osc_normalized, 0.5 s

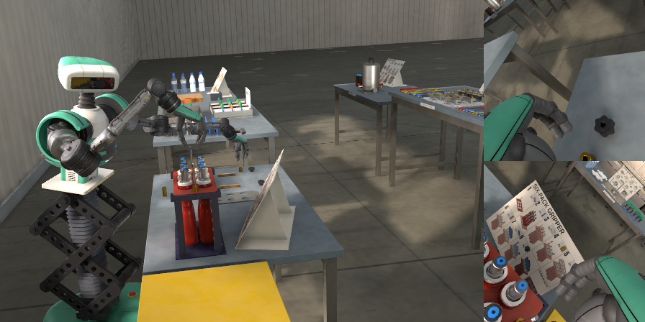R 566 -288 410, 0 -1 -100, 84 54 -1, 32, tips 15 23 124, 23 70 125, 7 70 126, -10 40 66, -22 39 60. L 559 657 83, -1 0 -100, -46 -89 0, 38, tips 15 -20 124, 23 -73 126, 7 -73 125, -10 -40 67, -21 -39 60. Base. Camera 1014 -1834 799, -17 94 -28, 99 16 -5

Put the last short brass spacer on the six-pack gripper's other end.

[0.002, 0.002, -0.001, 0.000, 0.000, 0.000, 0.32, 0.000, 0.000, 0.000, 0.000, 0.000, 0.000, 0.000, 0.000, 0.000, 0.000, 0.000, 0.000, 0.000, 0.000, 0.000, -0.033, 0.006, -0.326, -0.011, -0.007, 0.000, 0.22, 0.000, 0.000, 0.000, 0.000, 0.000, 0.000, 0.000, 0.000, 0.000, 0.000, 0.000, 0.000, 0.000, 0.000, 0.000, 0.000, 0.000, 0.000]
